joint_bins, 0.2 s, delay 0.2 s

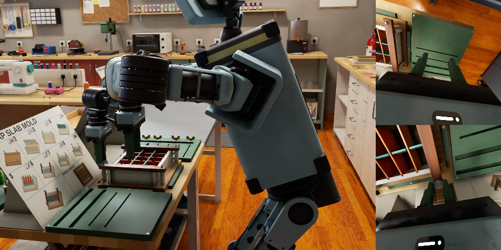R joints 105 -6 -92 59 -96 86 -114, 528 82 89, 0 0 -100, 0 100 0, 21. L joints 138 62 -114 136 -81 82 -109, 347 256 183, -1 0 -100, 0 100 0, 50. Torso joints 445. Base. Camera -27 1306 555, 19 -95 -26, -98 -19 -2

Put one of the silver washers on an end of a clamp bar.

127 128 127 128 127 127 128 0 128 128 128 128 128 128 128 116 128 128 128 128
